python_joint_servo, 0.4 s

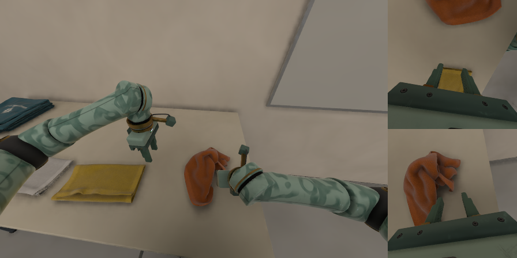R joints 67 32 -82 131 70 -120 123, 437 -85 895, 56 6 -83, 11 -99 0, 44. L joints 78 43 -61 116 136 -140 31, 442 196 983, 0 -1 -100, -100 0 0, 44. Torso joints 297. Base. Head 7 40. Camera 167 10 1342, 76 9 -64, 12 -99 0
right.servo_j([1.169, 0.566, -1.427, 2.281, 1.214, -2.087, 2.153])
right.gripper.move(0.044)
left.servo_j([1.361, 0.756, -1.065, 2.018, 2.373, -2.440, 0.539])
left.gripper.move(0.044)
torso.move(0.297)
base.move(0.000, 0.000, 0.000)
head.move(0.122, 0.699)

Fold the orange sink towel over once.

right.servo_j([1.131, 0.521, -1.449, 2.212, 1.124, -2.105, 2.234])
head.move(0.125, 0.699)
